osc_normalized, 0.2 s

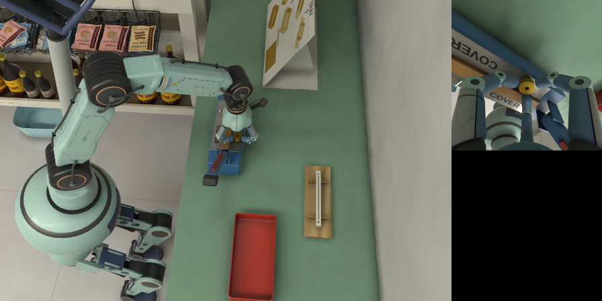R 438 168 80, 0 -1 -100, 4 -100 1, 31, tips 0 -24 133, 20 12 133, -20 11 132. Base. Camera 512 -677 1334, -7 53 -84, 100 8 -4

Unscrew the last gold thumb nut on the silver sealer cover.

[-0.001, 0.003, -0.003, 0.005, -0.007, -0.664, 0.57, 0.000, 0.000, 0.000, 0.000, 0.000, 0.000, 0.000, 0.000, 0.000, 0.000, 0.000, 0.000]
